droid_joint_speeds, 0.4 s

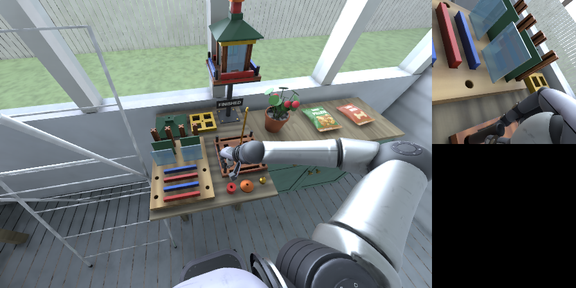R joints 112 69 47 127 -127 -39 49, 443 -152 883, 0 0 -100, 90 43 0, 2, tips 13 30 104, 13 50 105, 5 38 53, -8 36 47. Torso joints 773. Base. Head -15 51. Camera 123 -23 1440, 61 -17 -78, -27 -96 0

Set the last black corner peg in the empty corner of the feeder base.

[-0.01, 0.00, 0.00, 0.00, -0.02, 0.01, 0.01, 1.00, 0.000, 0.000, 0.000, 0.000, 0.000, 0.000, 0.000, 0.000, 0.000, 0.000, 0.000, 0.000, 0.000, 0.000, 0.000, 0.000, 0.00, 0.00]
